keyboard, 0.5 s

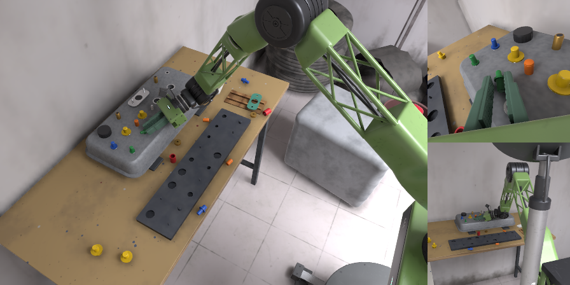R -232 835 733, -80 36 -48, -51 0 86, 18. Camera 933, 0 77 63, 100 0 0

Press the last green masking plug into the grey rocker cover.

> x18
